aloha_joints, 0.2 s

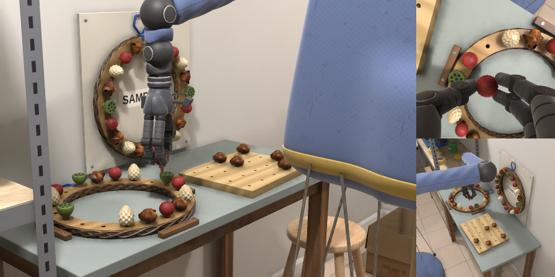R joints 97 21 -108 112 -73 2 66, 643 6 125, -3 1 -100, -41 91 2, 24, tips 0 -24 176, 15 24 178, -15 22 178. Torso joints 732. Base. Camera -429 1027 546, 65 -72 -25, -74 -67 0
[1.687, 0.367, -1.884, 1.947, -1.270, 0.030, 1.146, 0.16, 0.000, -0.024, 0.176, 0.015, 0.024, 0.178, -0.015, 0.022, 0.178, 0.732, 0.000, 0.000, 0.000]

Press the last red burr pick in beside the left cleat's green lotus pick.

[1.673, 0.253, -1.857, 1.883, -1.283, 0.041, 1.200, 0.06, 0.000, -0.009, 0.170, 0.015, 0.011, 0.174, -0.015, 0.011, 0.174, 0.732, 0.000, 0.000, 0.000]
